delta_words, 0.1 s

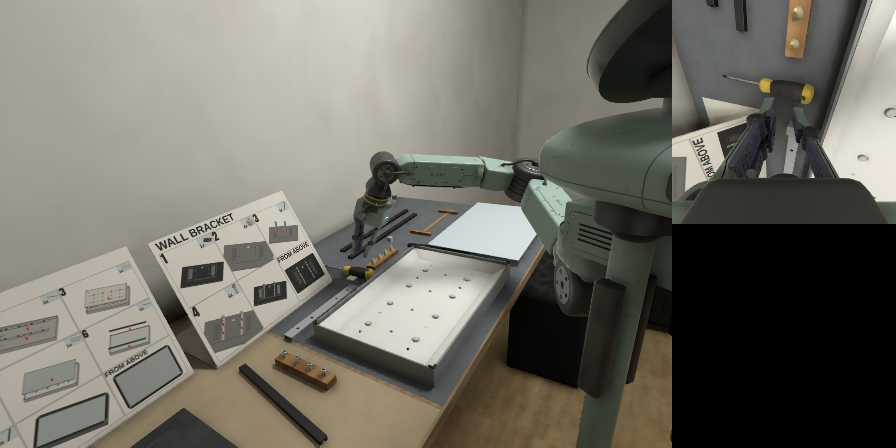R 32 448 1021, -28 94 17, 80 33 -50, 21. Base. Camera 548, -3 34 94, 100 9 0

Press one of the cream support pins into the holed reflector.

R right 21 down 11 away 50 tipnear 7 cw 4 tipright 10
